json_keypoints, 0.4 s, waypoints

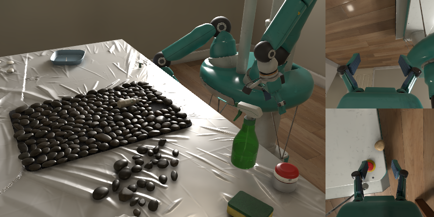R 246 -71 278, 5 35 -93, 99 -14 0, 62. L 227 391 772, -33 9 -94, -26 -97 0, 96. Camera 1142 1196 1404, -42 -76 -49, -88 47 2
{"right": {"points": [240.4, -113.6, 390.2, 205.2, -65.6, 278.2, 286.7, -76.7, 278.0]}, "left": {"points": [266.3, 380.1, 885.1, 211.7, 334.8, 772.3, 241.6, 446.9, 772.5]}}

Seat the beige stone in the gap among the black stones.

{"right": {"points": [248.8, -61.4, 350.8, 217.6, -13.9, 238.8, 291.2, -24.0, 238.6]}}
